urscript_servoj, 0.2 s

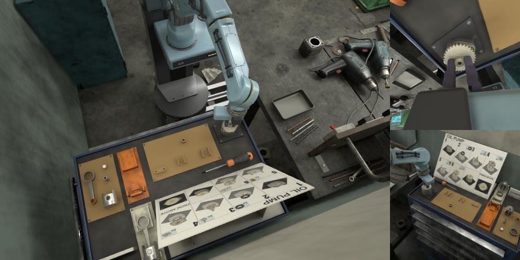R joints 1 41 2 74 -24 70 4, 682 -9 61, 10 -4 -99, -37 -93 0, 16. Torso joints 525. Base. Camera 988 -299 874, -37 17 -91, 35 94 3
servoj([0.0226, 0.7070, 0.0360, 1.2966, -0.4102, 1.2237, 0.0752])
rq_move(197)
set_torso([0.525])
set_base([0.000, 0.000, 0.0000])

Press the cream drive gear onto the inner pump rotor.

servoj([0.0228, 0.7089, 0.0360, 1.2992, -0.4085, 1.2191, 0.0773])
rq_move(255)
set_base([0.000, 0.000, 0.0004])
